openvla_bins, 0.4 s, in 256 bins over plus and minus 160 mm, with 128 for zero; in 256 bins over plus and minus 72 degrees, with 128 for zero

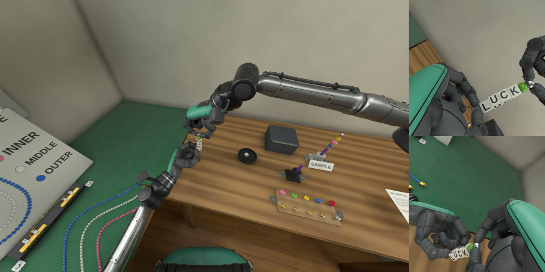R -19 0 440, -1 70 72, -89 -33 30, 1, tips 18 34 106, 19 56 108, 6 44 67, -10 42 60, -21 40 54. L -12 50 492, 95 -32 4, 26 69 -67, 0, tips 18 -37 106, 19 -55 108, 7 -44 67, -10 -42 60, -22 -41 54. Base. Head 0 38. Camera 1281, 0 -69 -72

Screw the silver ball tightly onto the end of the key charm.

129 128 129 127 172 174 1 128 128 128 128 128 128 128 128 128 128 128 128 128 128 128 128 128 128 128 128 128 0 128 128 128 128 128 128 128 128 128 128 128 128 128 128 128 128 128 128 128 128
